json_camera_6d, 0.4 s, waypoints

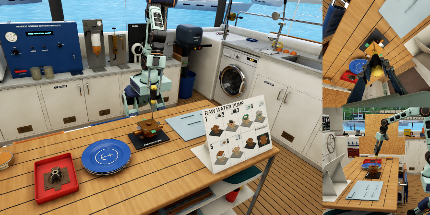R -40 -87 1103, -10 99 13, 99 10 -3, 32. Base. Camera 745, 5 -86 -50
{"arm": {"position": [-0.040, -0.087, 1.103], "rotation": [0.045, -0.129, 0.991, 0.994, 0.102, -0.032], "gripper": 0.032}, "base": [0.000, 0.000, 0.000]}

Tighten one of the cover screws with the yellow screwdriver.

{"arm": {"position": [-0.037, -0.085, 1.103], "rotation": [0.326, -0.090, 0.941, 0.925, 0.236, -0.298], "gripper": 0.000}, "base": [0.000, 0.000, 0.000]}
